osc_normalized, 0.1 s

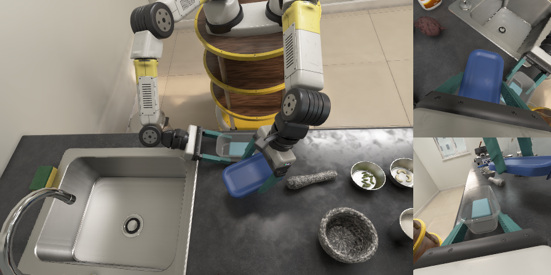R 713 -98 23, 0 91 -41, 100 0 0, 78. L 836 -4 113, 19 -42 -89, -90 -43 1, 97. Camera 1130 11 803, -50 -20 -84, -9 98 -18

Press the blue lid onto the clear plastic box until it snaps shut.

[0.000, 0.000, 0.000, 0.000, 0.000, 0.000, -0.30, -0.092, -0.038, -0.002, 0.005, 0.016, -0.107, -0.58]
